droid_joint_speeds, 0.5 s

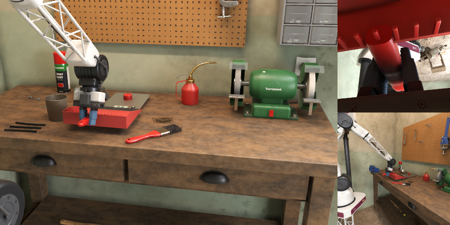R joints -38 -24 52 103 -2 69 -6, 417 304 69, -26 -25 -93, 71 -71 -1, 22. Camera -22 -847 551, 52 78 -35, 83 -56 0

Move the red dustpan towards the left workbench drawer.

[0.00, 0.03, 0.04, 0.00, 0.00, -0.09, 0.00, 0.99]
